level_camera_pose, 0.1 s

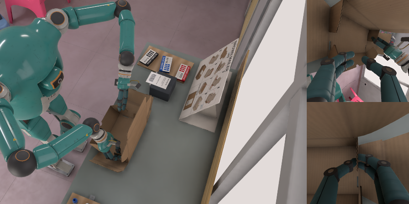R -88 1310 533, 43 89 -16, -34 0 -94, 0, tips 0 -8 144, 12 6 145, -12 5 147. L -84 1241 747, -10 68 -72, -14 -73 -67, 17, tips 0 18 146, 12 -16 147, -12 -17 146. Base. Camera 1358, 5 84 53, 100 -6 0
R478827383543589484466500406000t500500500i500500500m500500500 L479810437490568428486427433017t500500500i500500500m500500500 B500500500

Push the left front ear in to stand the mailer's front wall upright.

R478830383542590485466500406000t500523487i500483492m500479489 L480812438492566425487425435008t500495500i500505500m500505500
